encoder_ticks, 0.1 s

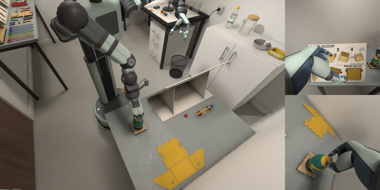R joints 123 12 27 99 45 10 19, 568 -219 124, -1 -1 -100, 87 -49 0, 5, tips 8 26 104, 15 51 105, 5 38 53, -9 36 47. L joints 145 76 55 123 42 -9 -14, 474 201 344, 4 -71 -70, -100 -5 0, 48, tips 12 2 105, 12 -81 105, 5 -36 62, -9 -33 55. Torso joints 754. Base. Camera 784 -449 701, -40 47 -79, 75 66 2
3451,2186,2356,3180,2564,2165,2263,5,8,26,104,15,51,105,5,38,53,-9,36,47,3695,2912,2671,3452,2527,1942,1893,48,12,2,105,12,-81,105,5,-36,62,-9,-33,55,754,0,0,2048

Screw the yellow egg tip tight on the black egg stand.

3435,2155,2373,3148,2631,2125,2359,0,20,57,88,18,24,90,5,38,53,-9,36,47,3696,2913,2671,3454,2528,1942,1894,49,12,2,105,12,-81,105,5,-36,62,-9,-33,55,754,0,0,2048
